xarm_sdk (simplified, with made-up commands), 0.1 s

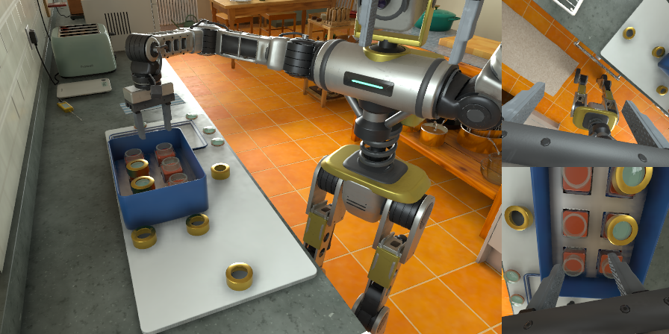R 402 -421 170, 1 0 -100, 99 -14 1, 63. L 369 163 480, 0 0 -100, 0 -100 0, 110. Base. Camera 878 343 615, -62 -56 -54, -67 74 -1
right.set_servo_cartesian([402.4, -421.1, 170.1, 179.6, 0.1, 81.7])
right.set_gripper_position(487)
left.set_servo_cartesian([369.2, 162.7, 480.5, 179.9, 0.0, 0.1])
left.set_gripper_position(850)
base.move(0.0, 0.0, 0.0)

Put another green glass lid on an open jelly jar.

right.set_servo_cartesian([354.8, -426.4, 160.1, 179.9, -0.2, 91.2])
left.set_servo_cartesian([369.3, 162.9, 480.5, 179.9, 0.0, 0.1])
